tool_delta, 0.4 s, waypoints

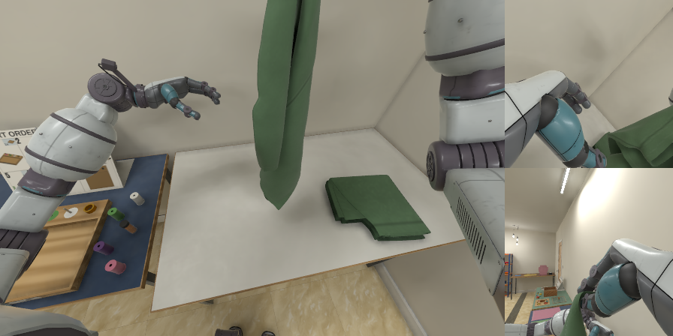R 78 -64 385, -75 57 -34, -67 -64 39, 0, tips 21 45 154, 35 61 155, 5 60 153. L -144 263 480, 87 30 -39, -42 4 -91, 86, tips 21 -5 153, 30 -111 154, 6 -111 155. Base. Camera 661, 0 76 65, 100 0 0

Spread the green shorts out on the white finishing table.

R503499501504505497501t503530488i493482492m501495497 L496492505497504496500t500500500i500500500m500499500 B500500500
